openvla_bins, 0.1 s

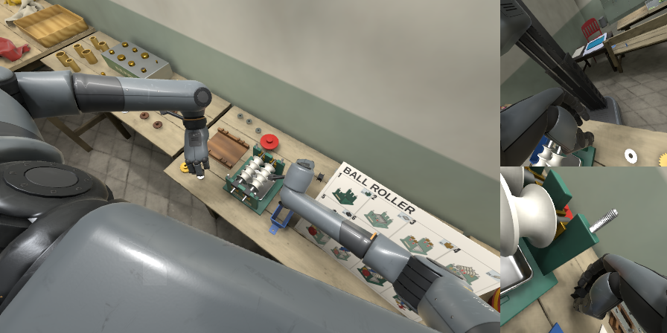R 199 47 809, 20 55 81, 32 -82 47, 21, tips 17 29 124, 25 67 125, 6 65 125, -13 40 67. L -167 -4 668, -1 49 87, -9 -87 49, 21, tips 17 -28 123, 25 -65 125, 6 -65 125, -13 -40 67. Base. Head 22 60. Camera 1547, 0 -50 -87

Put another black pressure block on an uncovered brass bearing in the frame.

128 128 128 128 128 128 30 128 129 128 128 127 128 128 127 128 128 128 128 128 128 128 128 128 128 56 128 128 128 128 128 128 128 128 128 128 128 128 128 128 128 128 128
